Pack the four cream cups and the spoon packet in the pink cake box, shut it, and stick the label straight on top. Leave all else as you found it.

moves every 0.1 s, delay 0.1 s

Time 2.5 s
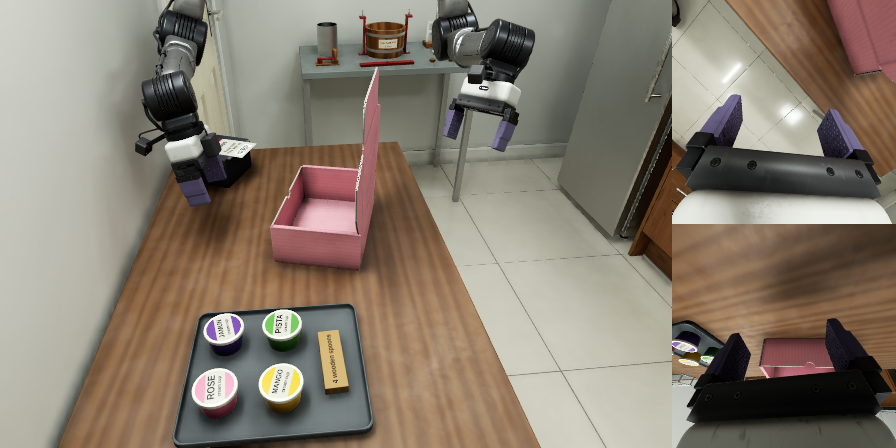C535 R439614438522597489507509599094e414565524 L564597450471588462433509573094e574572547

hold
R500498500 L500498500
R500492500e500492500 L500492500e500492500
R500484500e500483500 L500484500e500483500
R500477499e500477500 L500477499e500477500
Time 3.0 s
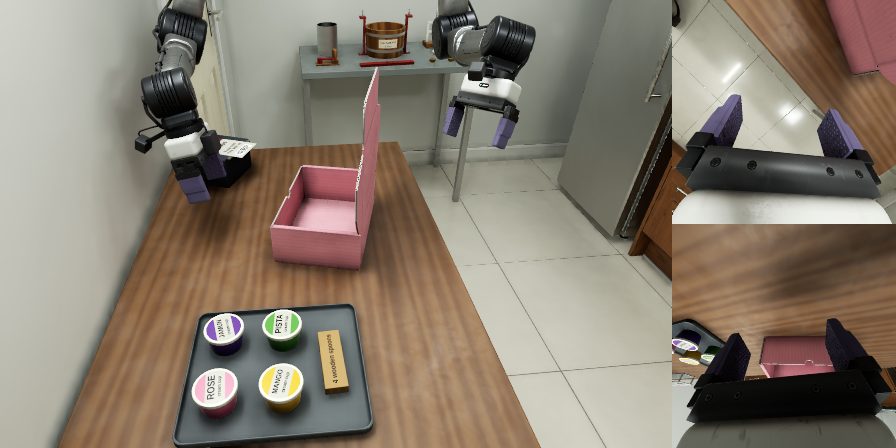C535 R439612439522597489507509599094e414564524 L564595450471588462433509573094e574571547

R500473500e499477500 L500473500e500477499
R500473500e499478500 L500473500e500478499
R500477500e500479500 L500477500e500479500
R500479500e500479500 L500479500e500479500
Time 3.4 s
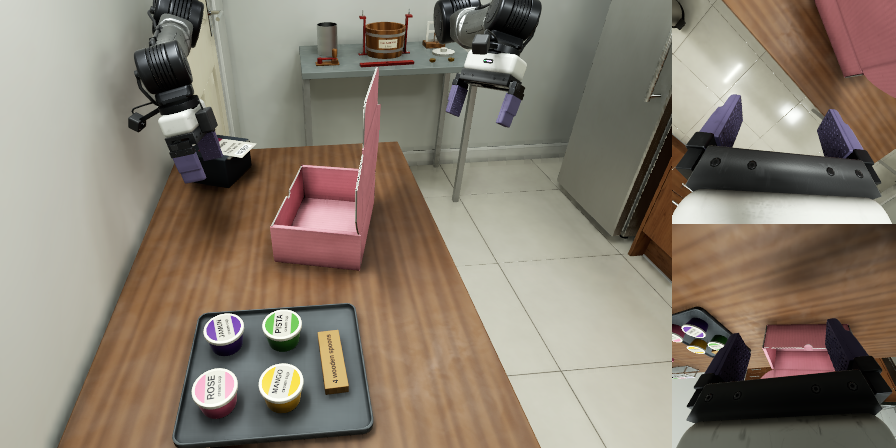C535 R439601438522597489507509599094e414555524 L564584450471588462433509573094e574562547

R500480500e500479500 L500480500e500479500
R500480500e500479500 L500480500e500479500
R500480500e500479500 L500480500e500479500
R500480500e500479500 L500479500e500479500
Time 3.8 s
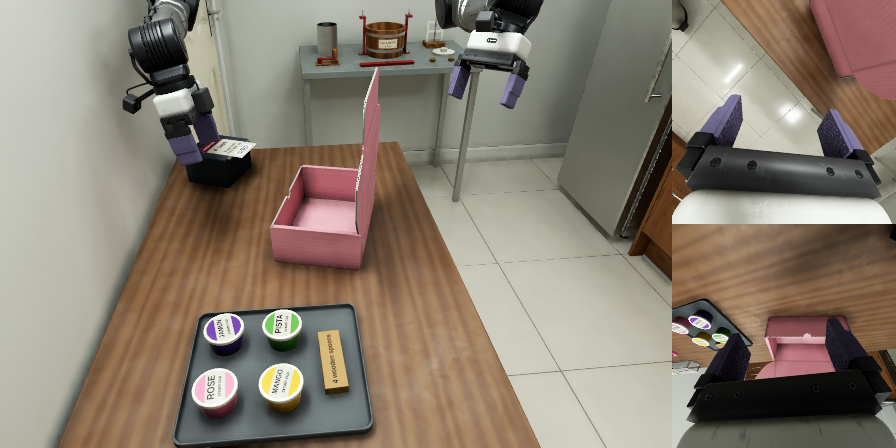C535 R439592438522597489507509599094e414546524 L564575450471588462433509573094e574553547

R500483500e501479500 L500483500e500479501
R500490500e501484500 L500490500e500483501
hold
hold
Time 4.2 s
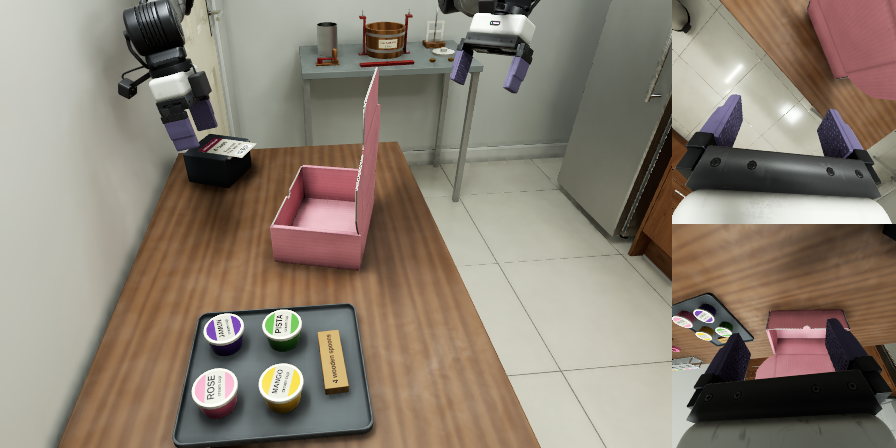C535 R439587438522597489507509599094e414538523 L564569450471588462433509573094e574545547

hold
hold
hold
R505486493498504510460 L500499507500502499500
R510472485497508520460 L499499514499505497500
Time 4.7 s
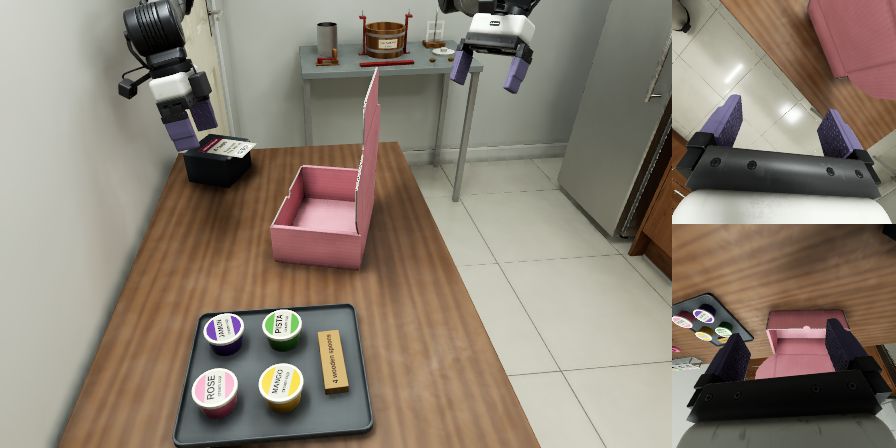C535 R439587438522597489507509599094e414537524 L564570450471588462433509573094e574545547

R515462480495511526460 L499499520499507496500
R514460479495511528462 L498499521499508496500
R513461481495511527500 L498499520499507497500
R512466483496509523500 L499499515499505497500
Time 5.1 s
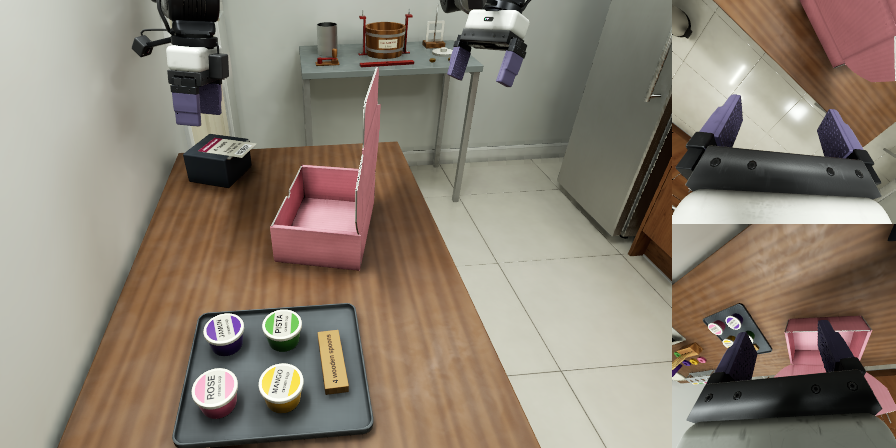C535 R444573431487598483516519597072e420536515 L563569457472589464440513579094e576545554

R508480491497505514500 L499500509500503498500
R502492497499502505500
L499500501
hold
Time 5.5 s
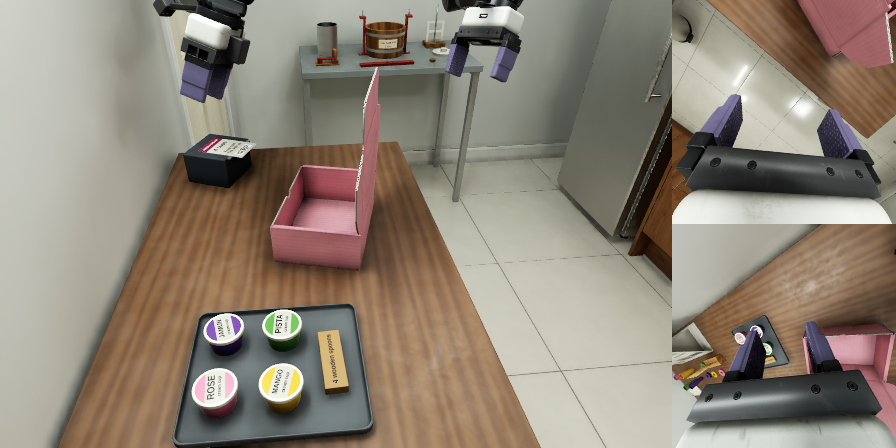C535 R447564427465592481520527594052e426533508 L563569461473589464444515582094e577545558

hold
hold
hold
B503500505
B509500513
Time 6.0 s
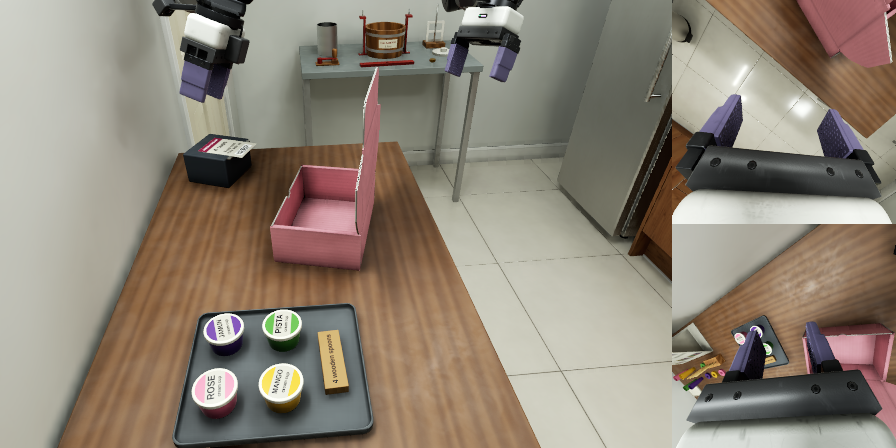C535 R447564427465592482520526594052e426533507 L563569461472589464444515582094e577545558

R501500499 B517500523
B525500533
B532499542
B539497550
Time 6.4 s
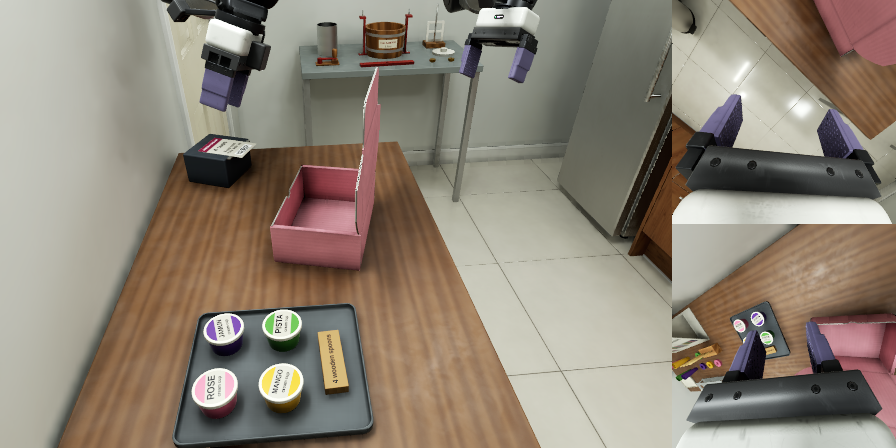C535 R459564416467592479513526596052e431533497 L572569459475589462438515577094e579545556

B545495558
B551493565
B557491571
B561487576
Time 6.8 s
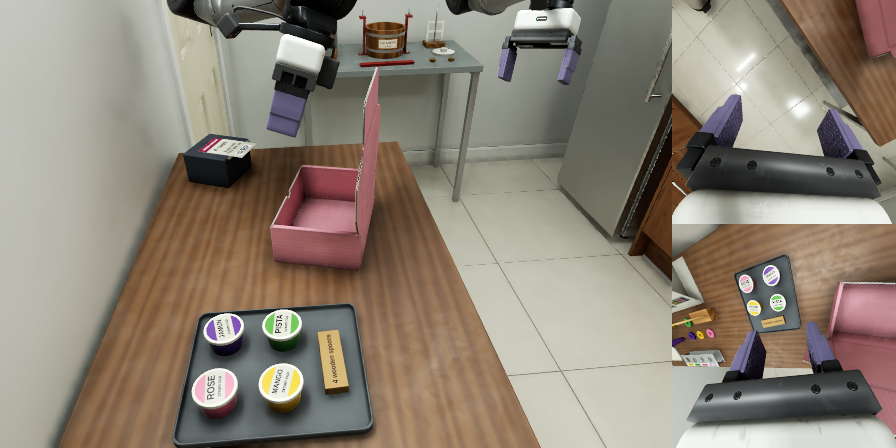C535 R486564391471592474496526596052e444533469 L590569453482589459426515565094e580545551

B564482580
B565477583
B566472585
B565469585
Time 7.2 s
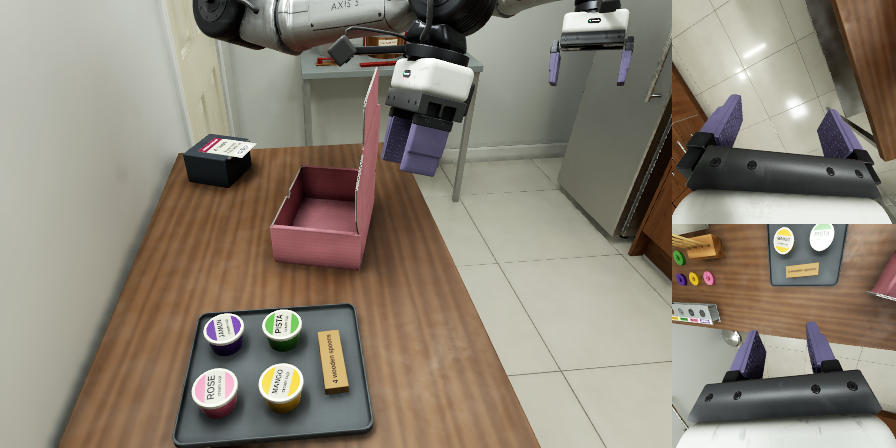C535 R524564364477592468474526593052e465533430 L611569448492589456413515546094e579545541

B563465585
B558462583
B553460580
B548460576
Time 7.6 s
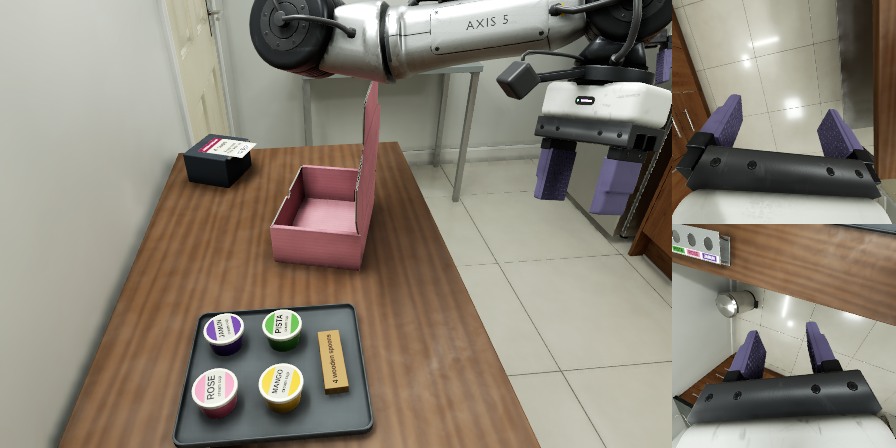C535 R563564343486592463452526584052e491533394 L627569446503589455404515524094e574545529

B542461571
B536462566
B530465559
B524469551
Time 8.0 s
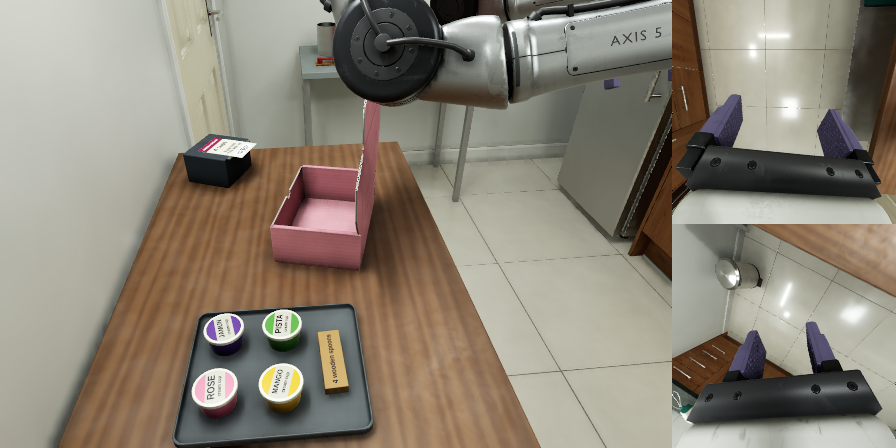C535 R592564334494592461436526572052e513533368 L634569448512589456401515504094e566545518

B519474542
B514479534
B509485525
B505491515
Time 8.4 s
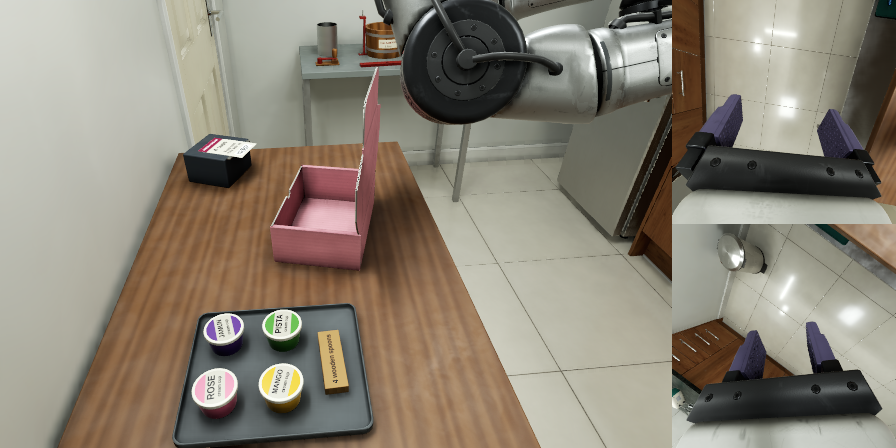C535 R608564332498592461428526564052e527533355 L636569450517589458401515492094e560545511

hold
hold
hold
hold
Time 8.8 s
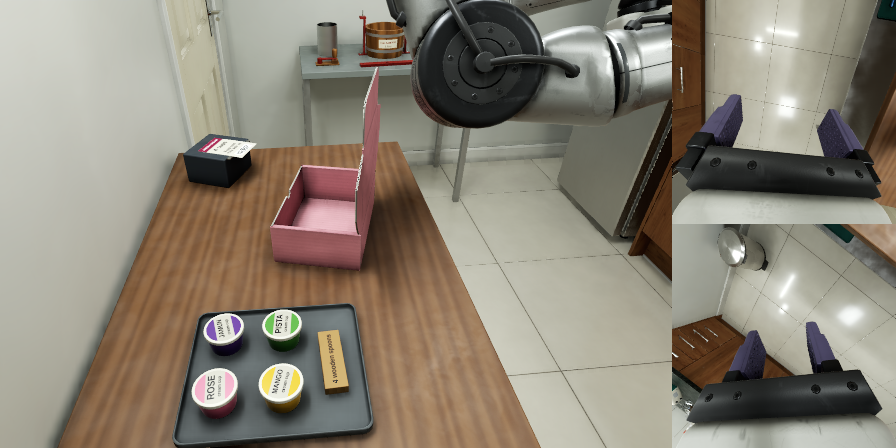C535 R610564332499592461427526563052e529533353 L636569450518589459402515491094e559545510

hold
R484508503500497501500
R466516506500494502500
R453523508499492504500
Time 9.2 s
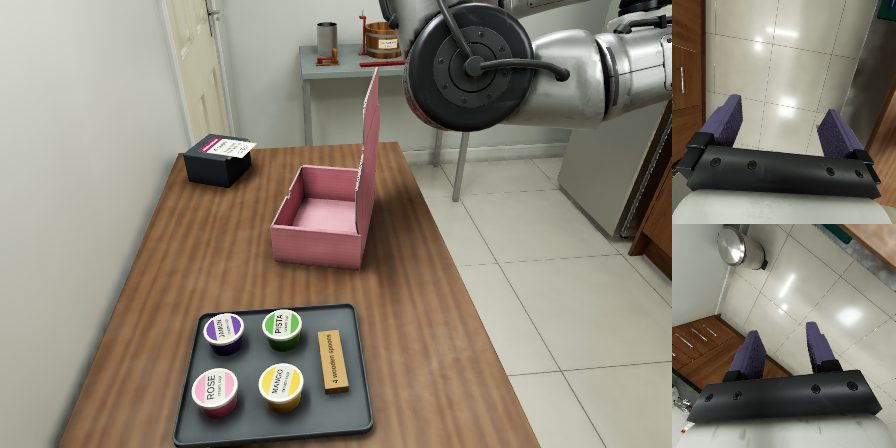C535 R606566333499592461425526561052e527534353 L637569450518589459402515491094e559545510

R452522509499491504500e451510494
R452522509500490503500e449507493
R450523508500491503500e448504494
R450524509499491504500e450501496
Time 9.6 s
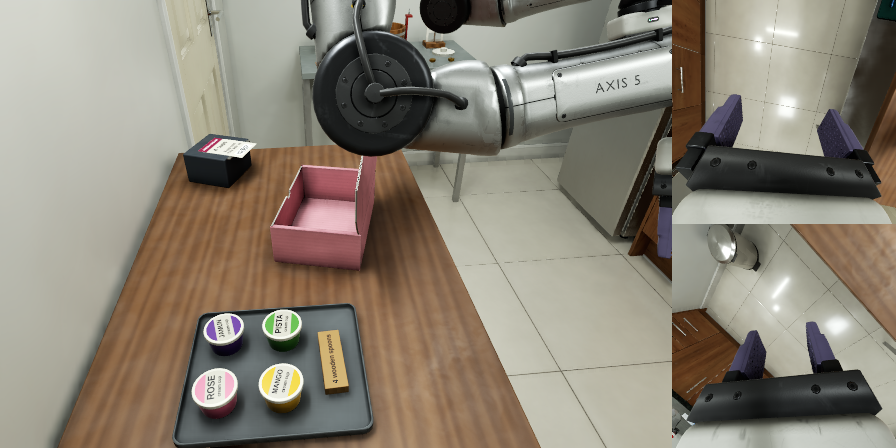C535 R586575337501592460417523550052e507538351 L636569450518589459402515491094e559545510

R451524509499491504500e451498496
R451524509500491504500e452495495
R450523509500491504500
R451523509499491503500
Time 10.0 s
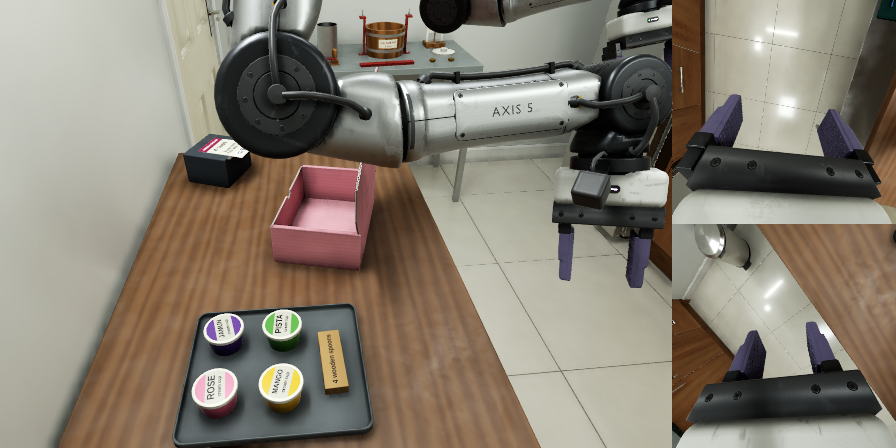C535 R565585341501591459410518539052e486538350 L636569450518589459402515491094e559545510

R451523509499491503500
R451523509500491504500e460486494
R451523508500490504500e463484493
R451523508499490503500e465483495
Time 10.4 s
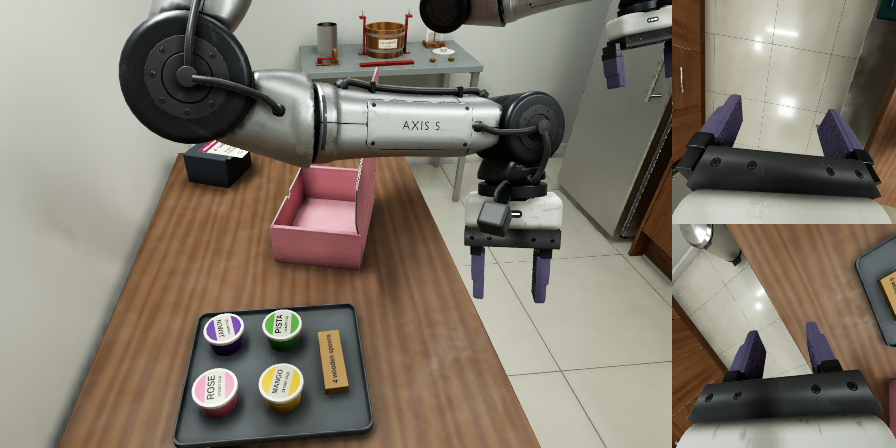C535 R545595345502591459404514526052e468533349 L636569450518589459402515491094e559545510

R450523510499491503500e467483497
R450523510500491504500
R451523509500491504500
R452524509500491504500
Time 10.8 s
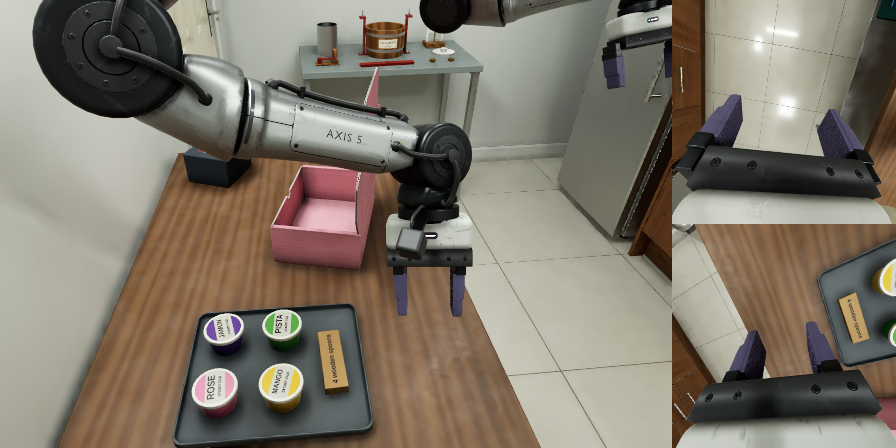C535 R524604349503591458401509512052e454526347 L636569450518589459402515491094e559545510

R452525511499490504500e480488501
R454526514499490504500e484491503
R457528516499490504500e487495508
R465528519500490504500e492501512
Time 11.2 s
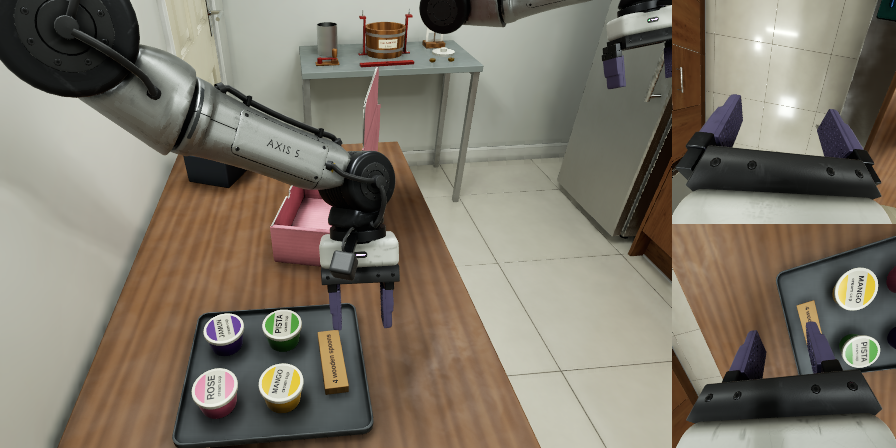C535 R505615354504590458400504498052e446521348 L636569450518589459402515491094e559546510

R475525519500491503500
R487515512
R495506504500498501500
hold
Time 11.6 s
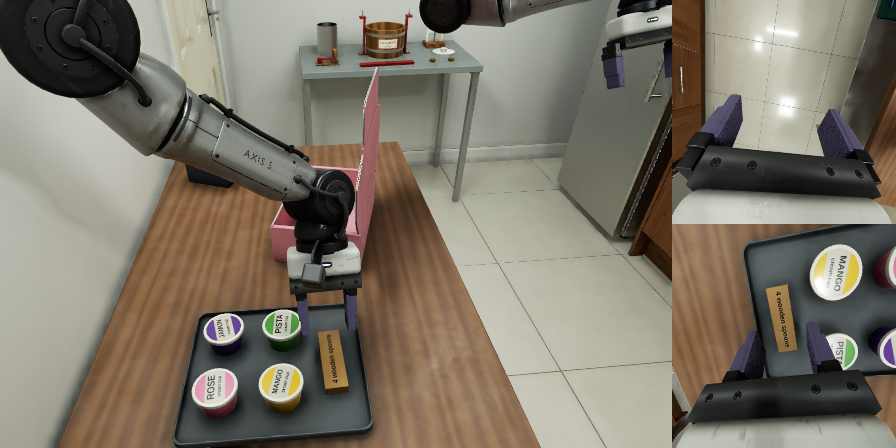C535 R496623360505591458401500488052e443522353 L636569450518589459402515491094e559545510

hold
R503510494501500500500
R506521487
R506528484501500500500
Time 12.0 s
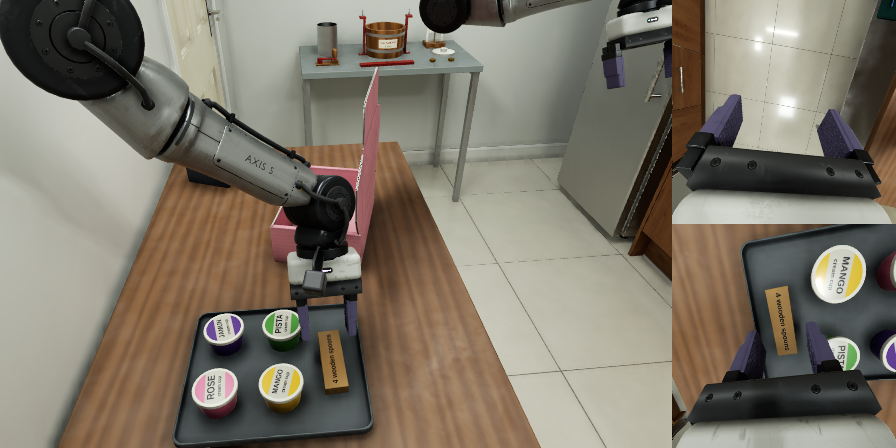C535 R496626359505591459401500488052e444523353 L636569450518589459402515491094e559545510

R503527487501500500500
R500517492
hold
hold
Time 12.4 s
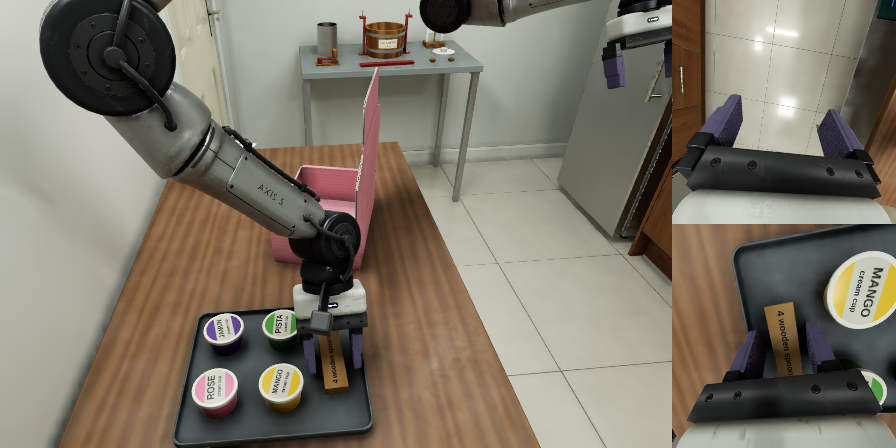C535 R498635354505591459401500488052e449528355 L636569450518589459402515491094e559545510

R500500500500500500478
hold
hold
hold
hold
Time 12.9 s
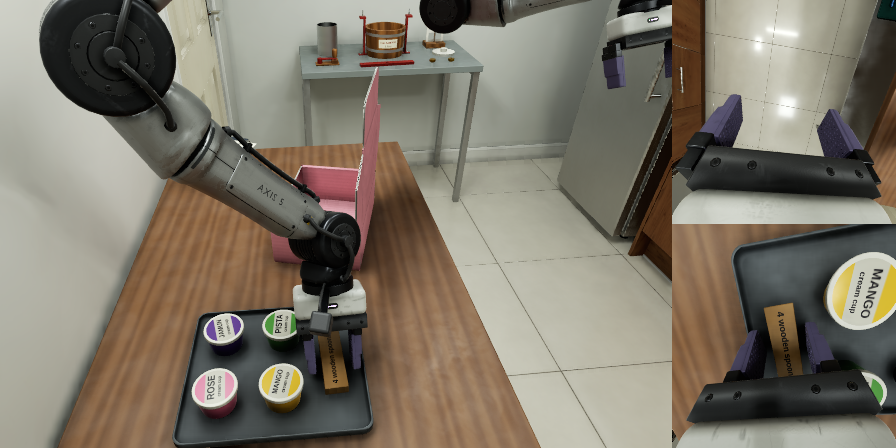C535 R498635354505591459401500488046e449528355 L636569450518589459402515491094e559545510

hold
hold
hold
R500481500500497500500e493489486
R500461501500494500500e486477476
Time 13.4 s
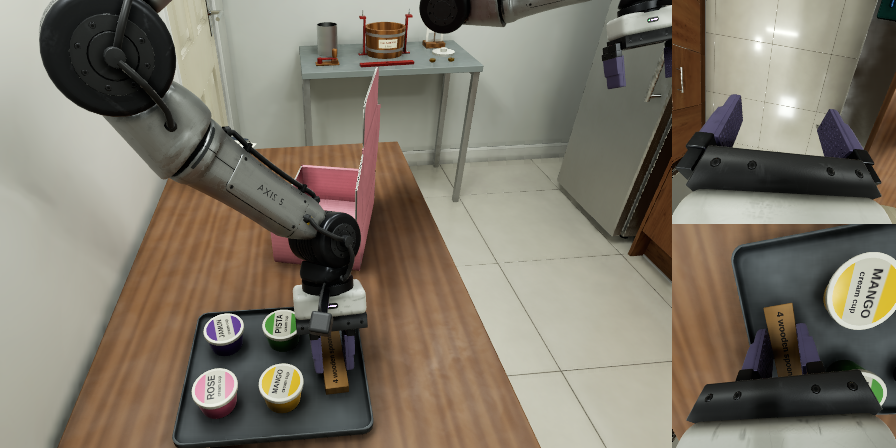C535 R498635354505591459401500488031e449528355 L636569450518589459402515491094e559545510

R498448505500490500500e481470473
R498447515501487500500e482470477
R496458533500481500500e485479488
R493473548500476500500e488491501
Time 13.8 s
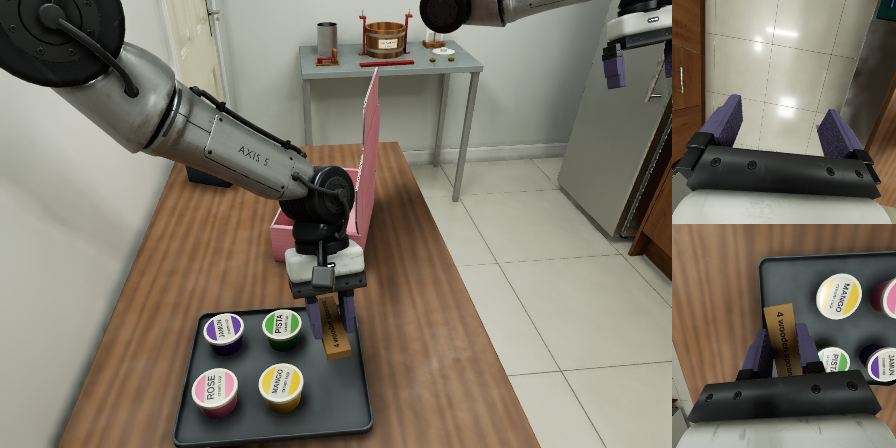C535 R497617357510591461403500475031e443517345 L636569450518589459402515491094e559545509

R491490560500474500500e491503514
R492499562500475500500e494510521
R493503563500475500500e497513525
R495502563500475500500e499514525
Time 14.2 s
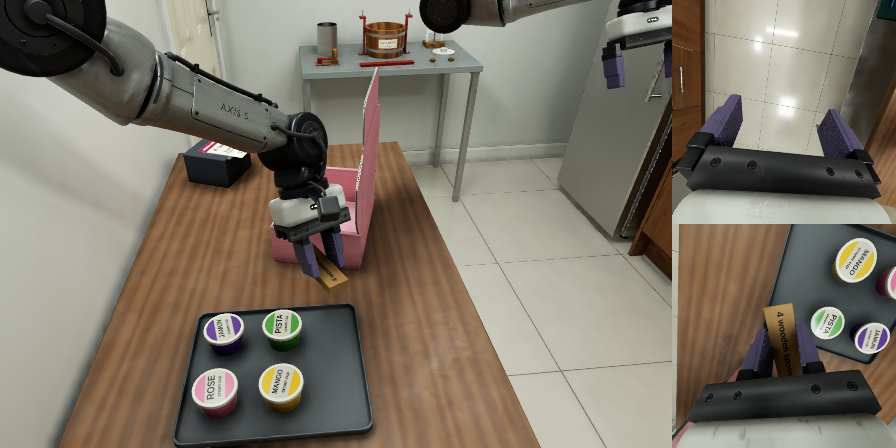C535 R494610379523591467418500443031e439516349 L636569450518589459402515491094e559545510

R497500563500476500500e501515526
R499499563500477500500e502515526
R500497564501477500500e504515527
R502496563501477500500e506515527
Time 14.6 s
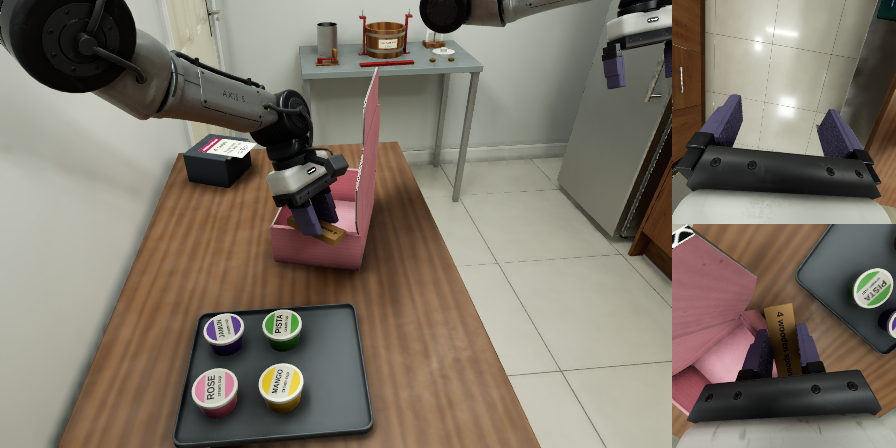C535 R493610405533591476442500418031e439523360 L636569450518589459402515491094e559545510

R503496563501477500500e508516528
R503498560500479500500e510516529
R502506548500483500500
R502515532500488500500
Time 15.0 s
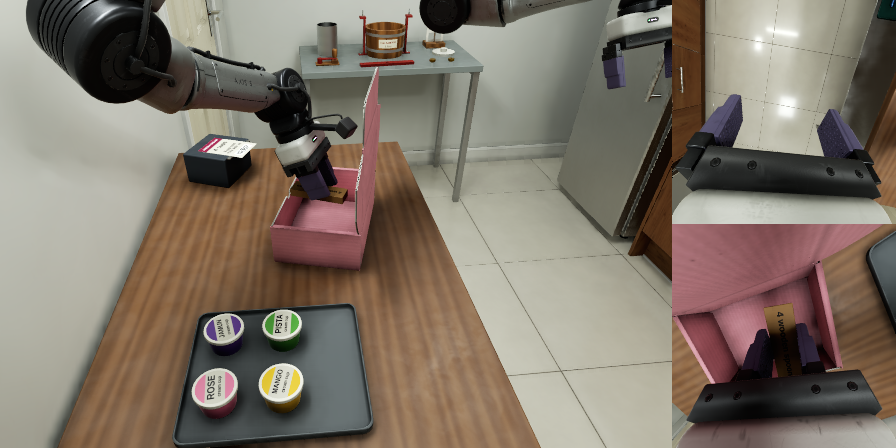C535 R494609431539591488471500404031e443529372 L636569450518589459402515491094e559545510

R501513514
R500505505
hold
hold
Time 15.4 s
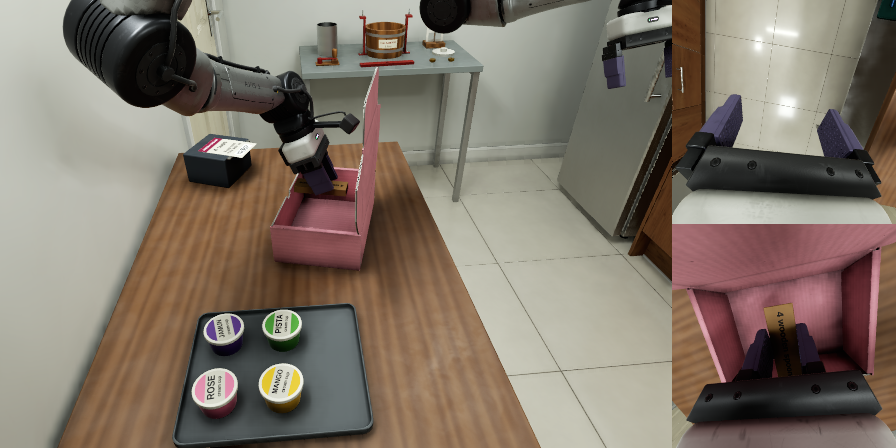C535 R495613440540591493482500402031e446532378 L636569450518589459402515491094e559545510

R500517499
R500534499
R501544500
R501543501e520513515
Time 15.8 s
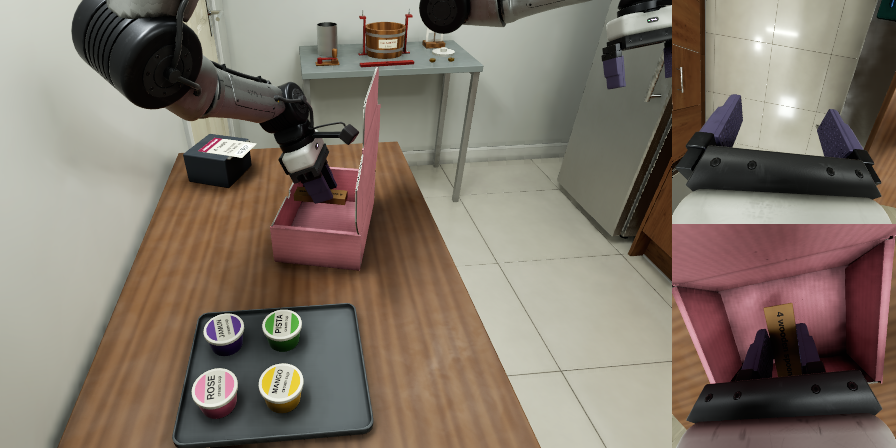C535 R495620440540591492481500402031e448534380 L636569450518589459402515491094e559545510

R500535501e519511513
R501524500500500500513
R499512500
hold
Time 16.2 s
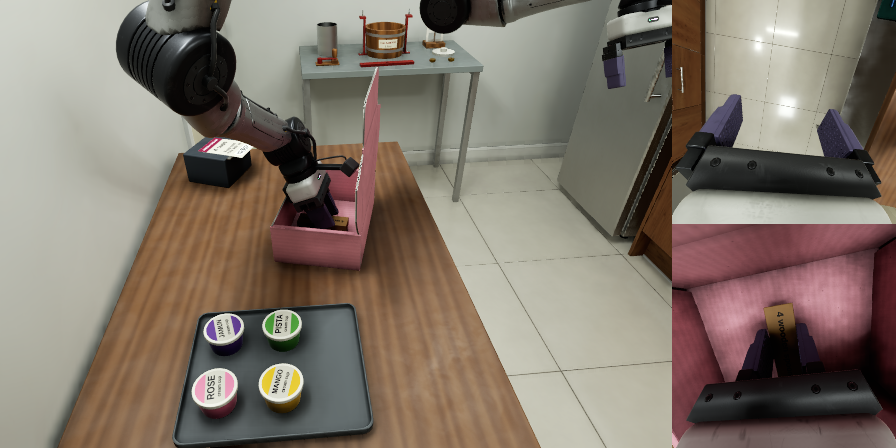C535 R495634440540591492481500402031e455538386 L636569450518589459402515491094e559545510

hold
hold
R500500500
hold
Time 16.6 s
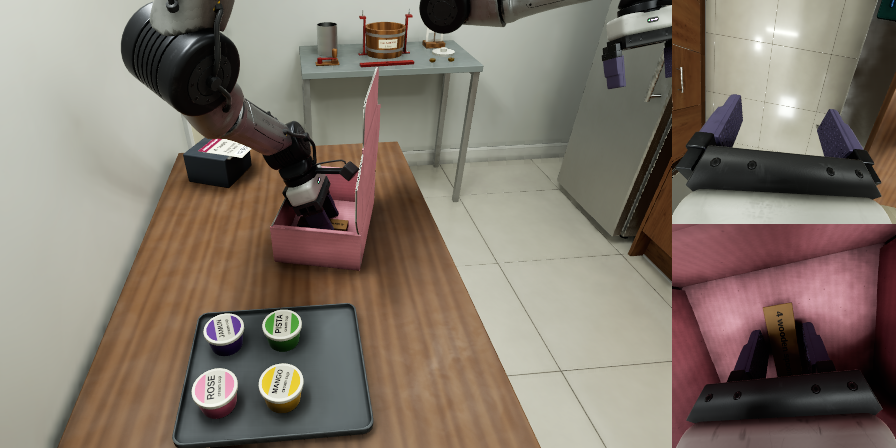C535 R495636440540591493481500402044e455539386 L636569450518589459402515491094e559545510

hold
R500481500
R501462500
R499450499
R499448497500500500531e480486478
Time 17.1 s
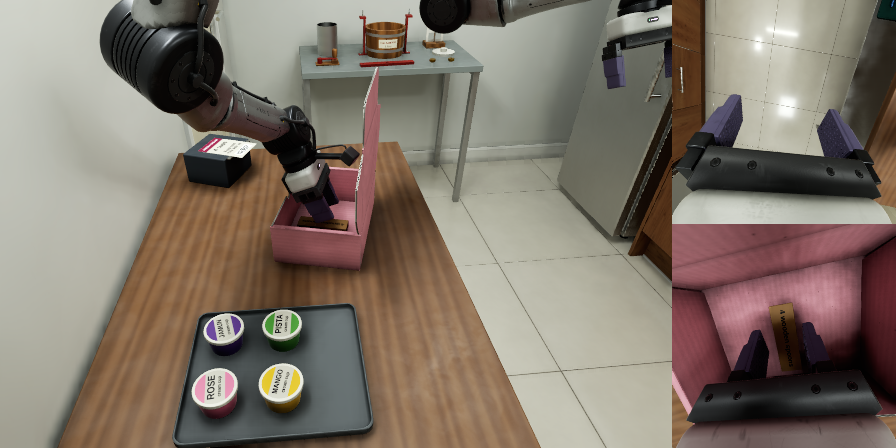C535 R495626440540591493481500402044e452536383 L636569450518589459402515491094e559545510

R497453485
R494463470
R491480455
R488495448
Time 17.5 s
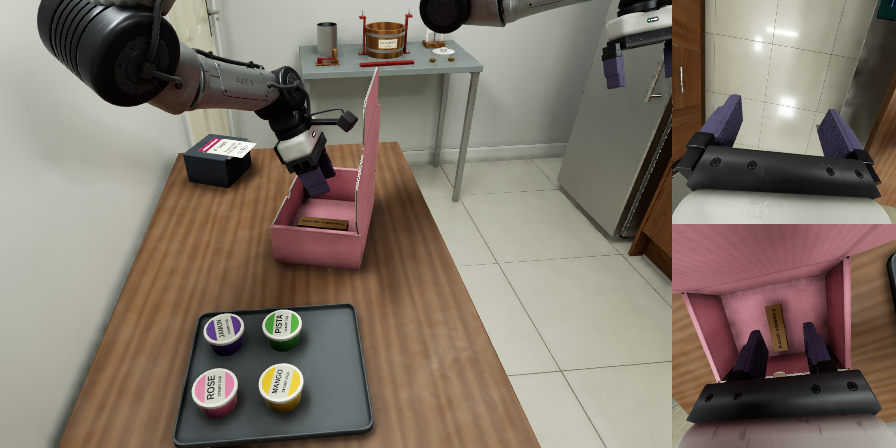C535 R493608432540591493481500402050e444530372 L636569450518589459402515491094e559545510

R488504445e498480456
R488506445500501499500e501480458
R488508446e501479462
R487509446e501479465
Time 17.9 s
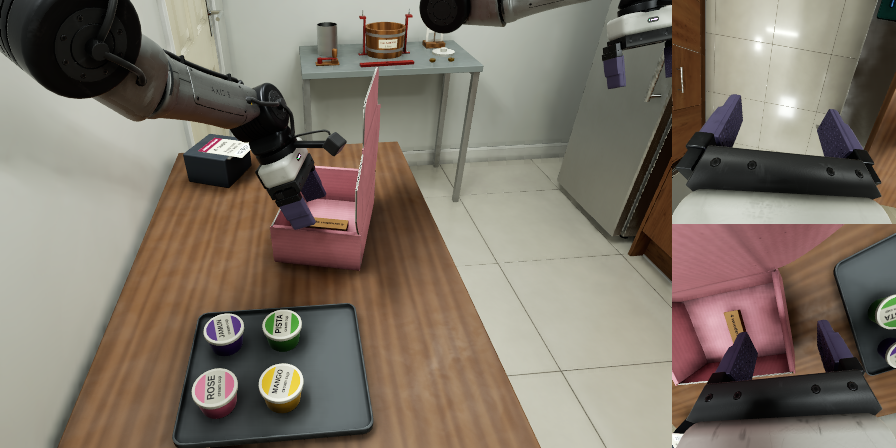C535 R488609409540591493481501402075e441521354 L636569450518589459402515491094e559545510

R487510446e502479468
R488510446e503480472
R488511447e503481475
R488512448499501499500e503484479
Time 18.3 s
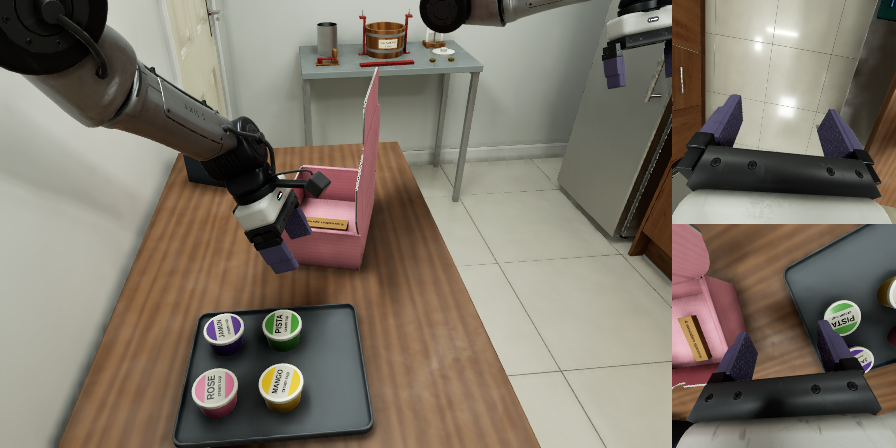C535 R482613387540591493481501402075e442512341 L636569450518589459402515491094e559545510

R489512452
R490510459
R494506475
R497502491
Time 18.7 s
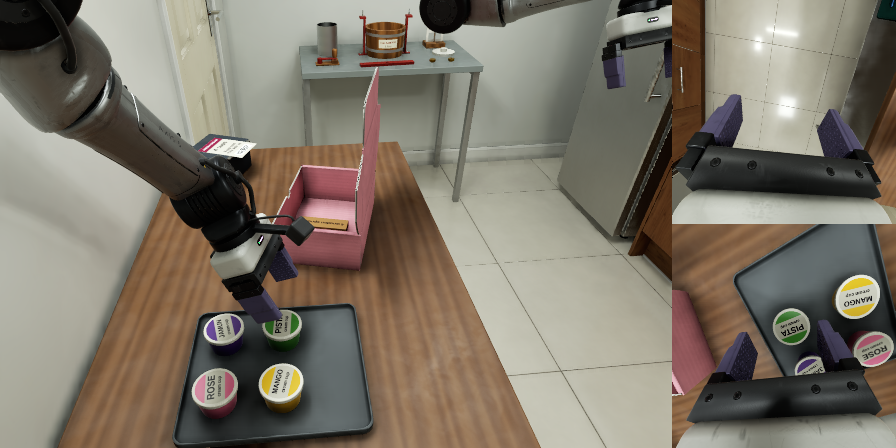C535 R478618368541591491480500402075e443507333 L636569450518589459402515491094e559545510

hold
hold
R502513501501499507500
R504527501503498514500
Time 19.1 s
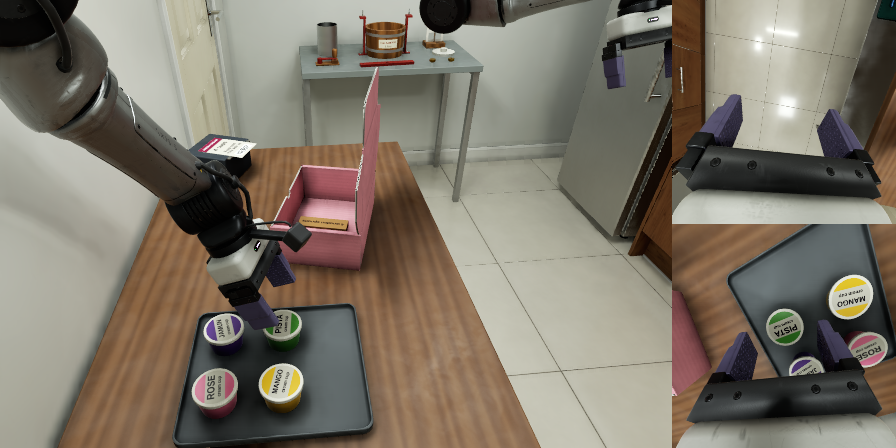C535 R477619368540591492480500402075e443506333 L636569450518589459402515491094e559545510

R506534501503499516500
R504531500503500514500
R502519500
R501507499500500503500
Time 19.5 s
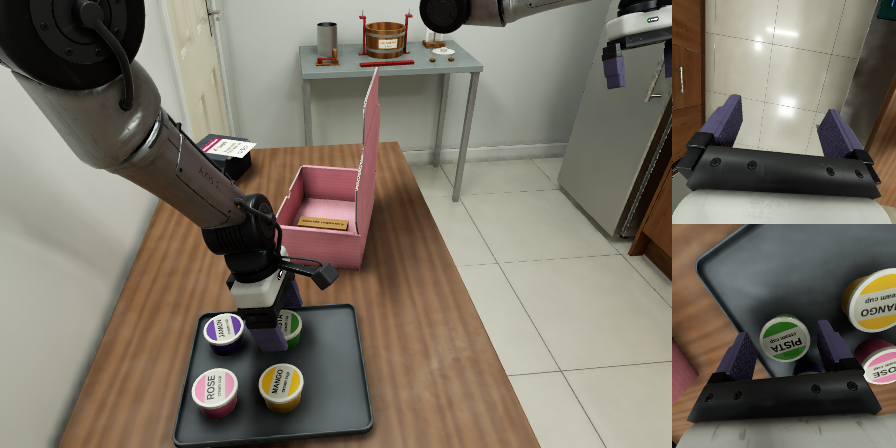C535 R479631368521598496481500402075e451514334 L636569450518589459402515491094e559545509

hold
R500500500500500501480
hold
hold
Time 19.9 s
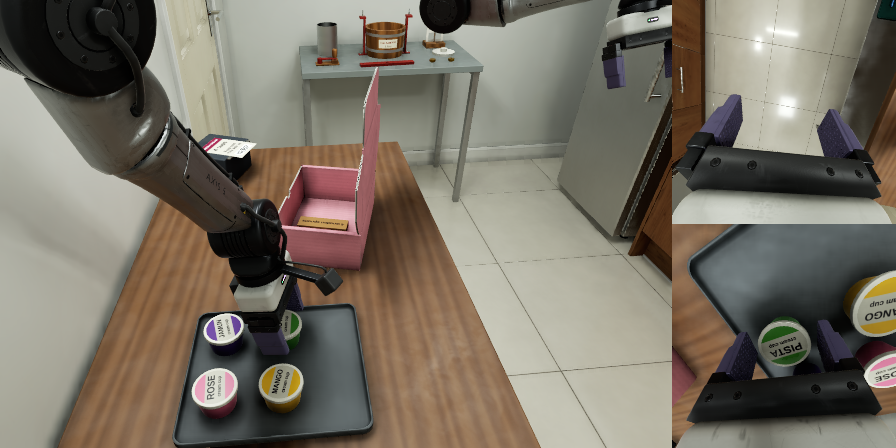C535 R480632368520598496481500402074e452515334 L636569450518589459402515491094e559545510

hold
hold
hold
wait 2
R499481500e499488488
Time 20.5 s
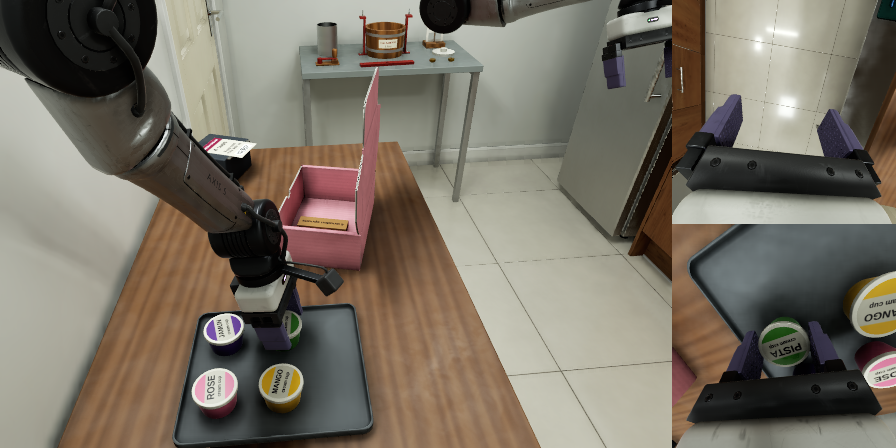C535 R480632368520598496481500402056e453515334 L636569450518589459402515491094e559545510

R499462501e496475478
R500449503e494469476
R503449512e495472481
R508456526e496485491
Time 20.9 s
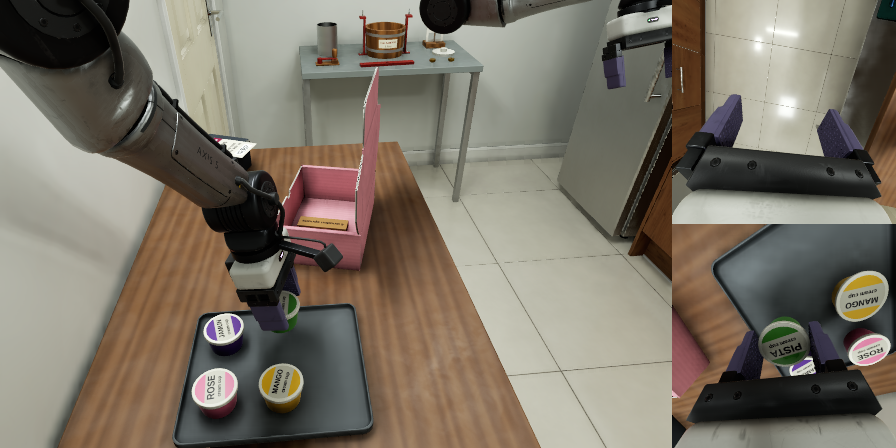C535 R479619368520598496481500402057e451507327 L636569450518589459402515491094e559546509

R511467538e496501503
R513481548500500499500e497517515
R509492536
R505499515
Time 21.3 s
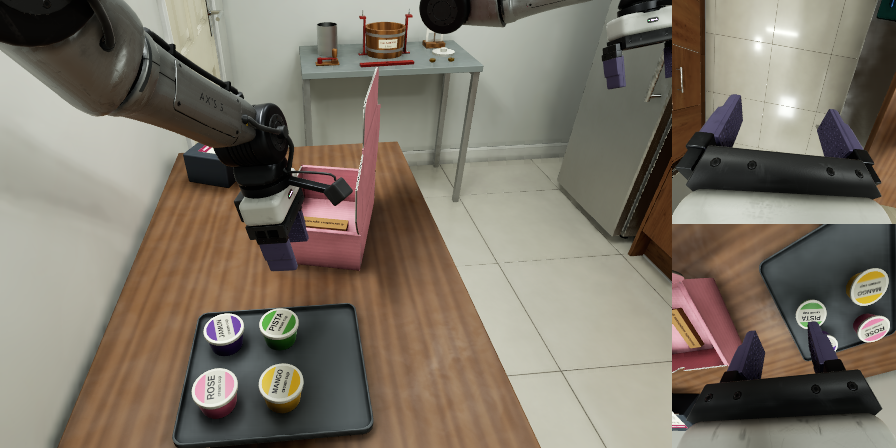C535 R483605382520598496481500402055e450506327 L636569450518589459402515491094e559545510

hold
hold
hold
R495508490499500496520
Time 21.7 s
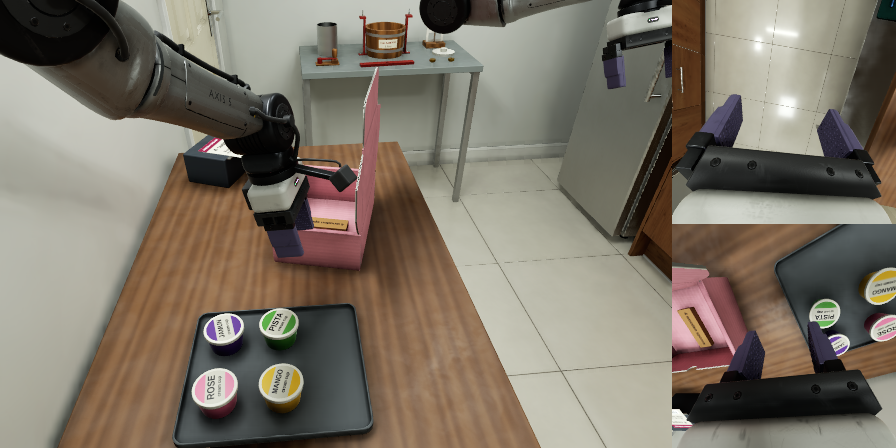C535 R485605386521598496481500402055e450508329 L636569450518589459402515491094e559545509

R490517478498500492500
R485522470498501490500
R485523469499501489500
R486522470498501489500
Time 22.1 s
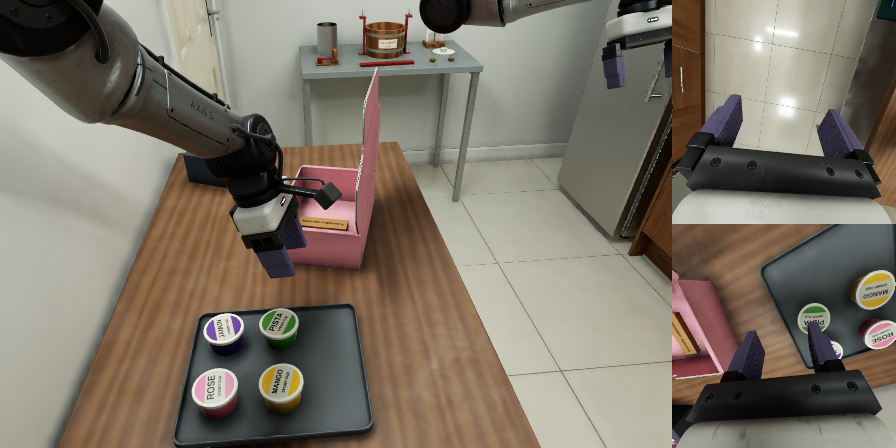C535 R481610379529595494481500402055e447506330 L636569450518589459402515491094e559545510

R488518475498500491500
R494511486499500495500
R498504495500500498500
hold
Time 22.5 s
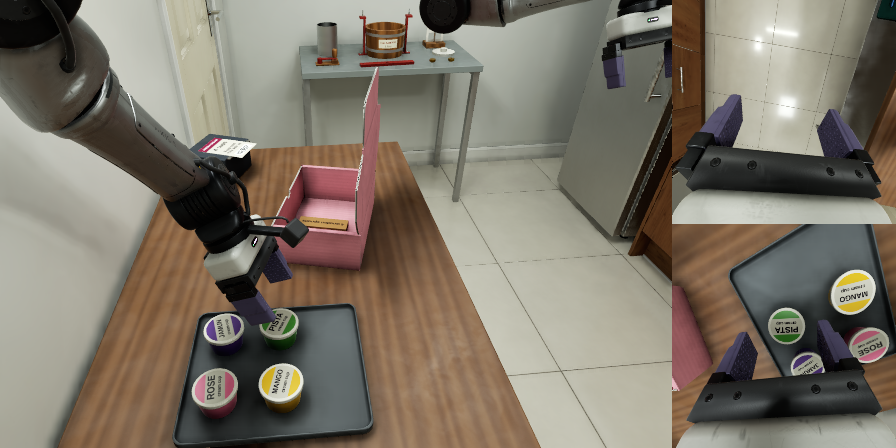C535 R476618369541591492480500402075e444506332 L636569450518589459402515491094e559545510

hold
R502513499501500507500e510509499
R504527499502499513500e519517501
R507534499502499515500e524522503
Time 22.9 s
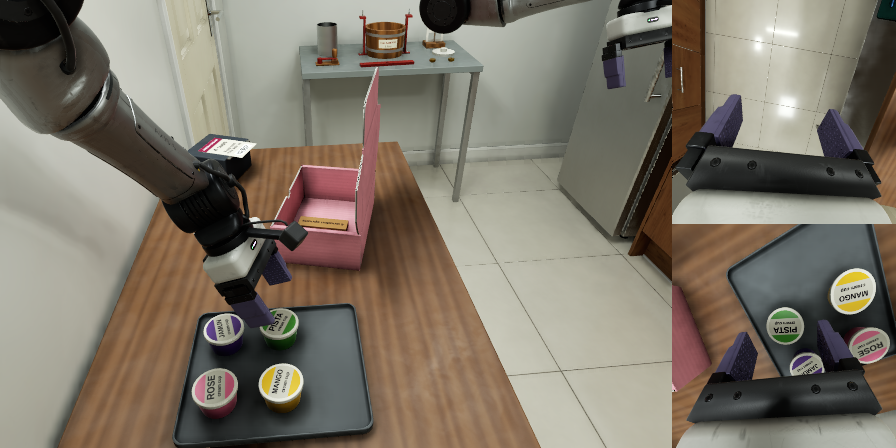C535 R476620368538592492480500402075e445507332 L636569450518589459402515491094e559545510

R505531500502499514500
R502520499502500509500
R501507499
R499501500500500501500
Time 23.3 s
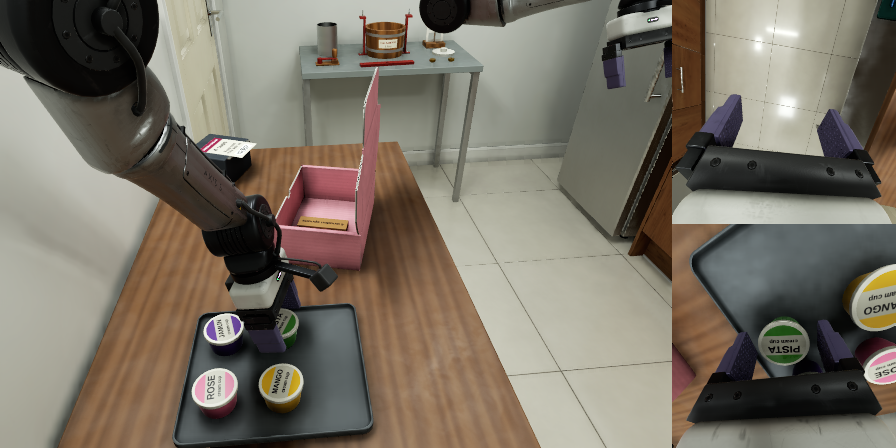C535 R479632368521598496481500402075e453515333 L636569450518589459402515491094e559545509

R500500500500500500480
R501500500500500500500
hold
hold
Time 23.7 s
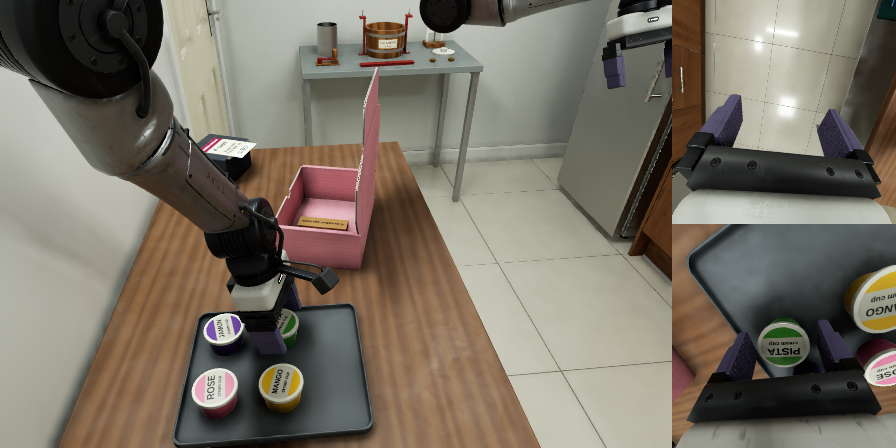C535 R478632368521598496481500402075e454515333 L636569450518589459402515491094e559545510

hold
hold
hold
hold
R499481500
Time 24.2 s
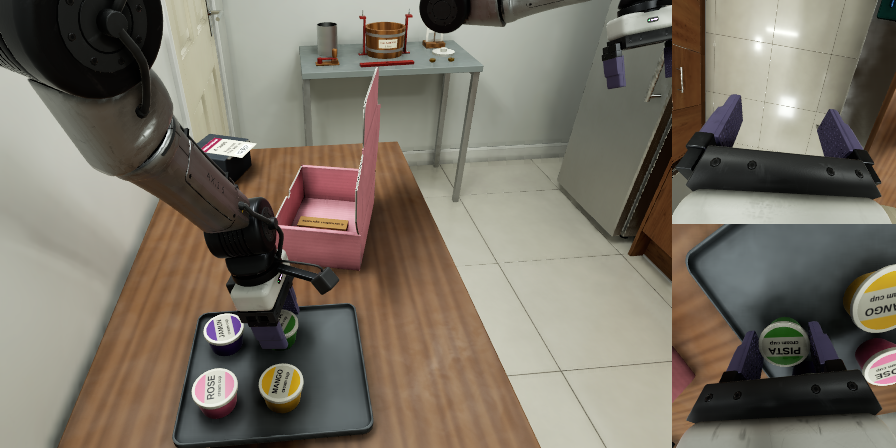C535 R478632368521598496481500402056e454515333 L636569450518589459402515491094e559545510

R500462501
R501450504
R504449512
R508456526e498486490
